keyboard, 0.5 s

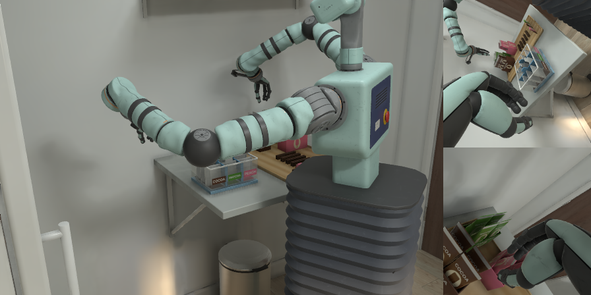R 165 460 1927, 6 100 4, 71 -7 70, 24, tips 13 18 105, 20 54 106, 5 55 105. L -231 421 1293, -20 93 30, -70 8 -71, 13, tips 12 -27 104, 21 -53 105, 5 -52 105. Base. Camera 701, -1 33 94, 100 2 0

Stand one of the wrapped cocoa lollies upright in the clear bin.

R> d8 f56 w29 e11 x9 thumb 0 2 0 index 0 -1 0 middle 0 -3 0
